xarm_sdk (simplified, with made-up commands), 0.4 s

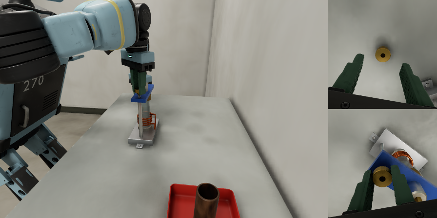R 489 -65 1056, 0 1 -100, -75 66 1, 26. L 427 203 915, 0 1 -100, 82 -57 -1, 55. Base. Camera 636 -626 1251, -11 90 -42, 99 12 1
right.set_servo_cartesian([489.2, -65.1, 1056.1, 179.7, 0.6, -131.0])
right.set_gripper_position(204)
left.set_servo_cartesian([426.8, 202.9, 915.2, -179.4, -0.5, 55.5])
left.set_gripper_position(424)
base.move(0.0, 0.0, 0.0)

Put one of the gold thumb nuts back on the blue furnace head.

right.set_servo_cartesian([489.1, -65.3, 1044.6, 179.7, 0.7, -130.5])
right.set_gripper_position(0)
left.set_servo_cartesian([427.0, 202.8, 915.2, -179.4, -0.5, 55.5])
base.move(0.1, -0.1, 0.0)
